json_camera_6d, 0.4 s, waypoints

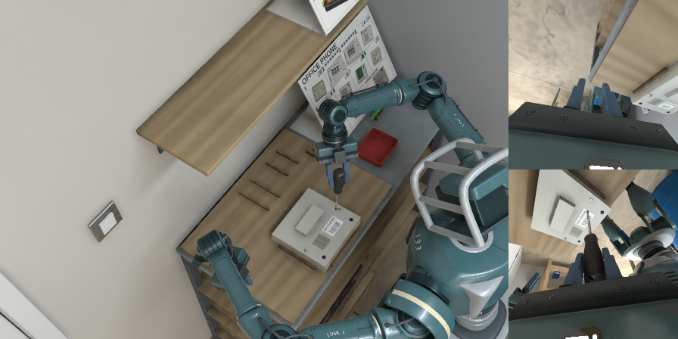R 237 32 1662, 14 88 46, 98 -18 6, 33. L -26 319 1596, 37 64 67, 45 -76 47, 30. Base. Camera 1639, -8 -56 -82
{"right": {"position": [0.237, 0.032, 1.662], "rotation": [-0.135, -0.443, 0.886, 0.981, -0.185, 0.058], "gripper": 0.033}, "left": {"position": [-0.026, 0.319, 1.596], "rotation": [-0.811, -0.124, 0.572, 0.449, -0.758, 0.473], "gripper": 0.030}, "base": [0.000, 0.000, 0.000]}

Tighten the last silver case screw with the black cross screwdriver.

{"right": {"position": [0.248, 0.025, 1.674], "rotation": [-0.317, -0.394, 0.863, 0.919, -0.353, 0.176], "gripper": 0.000}, "left": {"position": [-0.026, 0.320, 1.596], "rotation": [-0.811, -0.124, 0.572, 0.450, -0.758, 0.473], "gripper": 0.030}, "base": [0.000, 0.000, 0.000]}
